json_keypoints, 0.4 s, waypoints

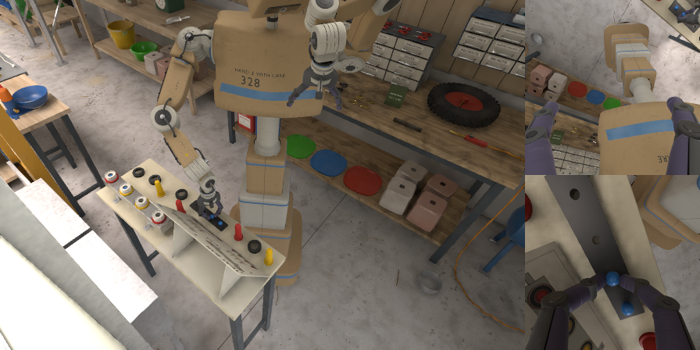R 352 -200 877, 0 0 -100, -50 87 0, 13, tips 0 -15 146, 0 15 147. L 290 155 1422, -27 0 -96, 0 -100 0, 126, tips 0 75 146, 0 -74 147. Base. Camera 1095 70 1962, -68 -5 -73, -10 99 2
{"right": {"points": [352.0, -200.1, 997.2, 360.7, -214.5, 877.2, 344.1, -185.7, 877.1], "thumb": [0.0, -14.8, 146.3], "index": [0.0, 15.0, 146.9]}, "left": {"points": [322.8, 154.7, 1537.8, 290.3, 82.2, 1421.9, 290.4, 228.3, 1422.6], "thumb": [0.0, 74.6, 146.0], "index": [0.0, -74.0, 146.6]}, "base": [0.0, 0.0, 0.000]}

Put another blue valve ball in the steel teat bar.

{"right": {"points": [351.8, -202.1, 1011.2, 357.2, -210.8, 891.3, 347.2, -193.5, 891.2], "thumb": [0.0, -7.8, 143.5], "index": [0.0, 5.4, 143.3]}, "left": {"points": [322.8, 154.4, 1537.8, 290.3, 82.1, 1421.9, 290.4, 228.2, 1422.7]}, "base": [0.0, -0.2, 0.000]}
